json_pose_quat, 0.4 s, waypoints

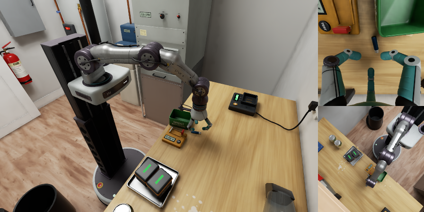R 557 111 59, 6 1 -100, 48 88 4, 43, tips 0 -28 111, 24 14 111, -24 14 111. Camera 683 -427 630, -42 66 -63, 86 51 -4
{"arm": {"position": [0.557, 0.111, 0.059], "rotation": [0.027, 0.246, 0.969, 0.013], "gripper": 0.043, "thumb": [0.000, -0.028, 0.111], "index": [0.024, 0.014, 0.111], "middle": [-0.024, 0.014, 0.111]}}

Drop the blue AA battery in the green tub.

{"arm": {"position": [0.559, 0.112, -0.003], "rotation": [0.029, 0.269, 0.962, 0.016], "index": [0.023, 0.014, 0.111], "middle": [-0.023, 0.014, 0.111]}}
